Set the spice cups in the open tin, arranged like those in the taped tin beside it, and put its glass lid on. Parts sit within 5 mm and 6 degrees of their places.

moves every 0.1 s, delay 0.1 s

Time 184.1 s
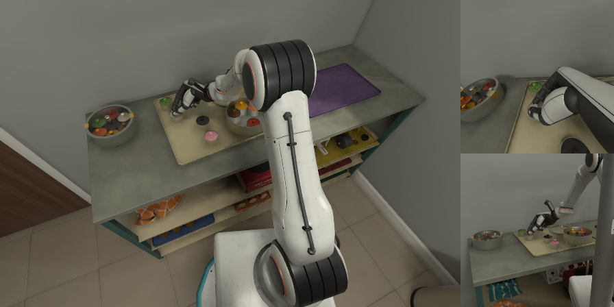C556 R441667420433571479472502596000t523550676i523579678m509561601r486557590l470556581e519556327

Rr500500496
Rm500500496r499501496l500501497
Rm500500496r499501496l500501497
R502499499
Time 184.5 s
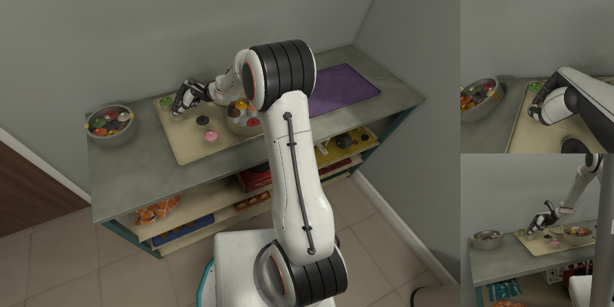C556 R441667420433571479472502596000t523550676i523578678m509562595r486557585l470557577e519556327

R502491499m500500496r500501496l500501497
R502480499
R503466499i502490496m500501497r500502498l500501498
R506460498t501512497i502489496m500502498r500502499
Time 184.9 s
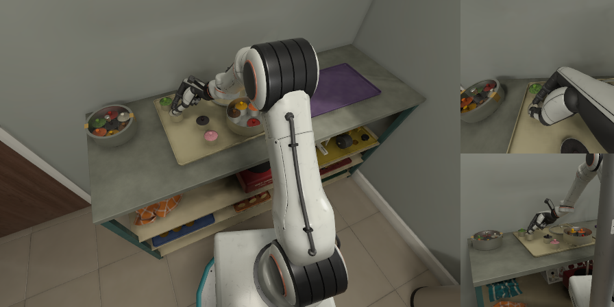C556 R441663420433571479472502596000t522550676i523579678m509562591r486558581l469559573e520555325

R519461496
R534469493500498500500r499502499
R545482491m500500499
R550494490500497500500
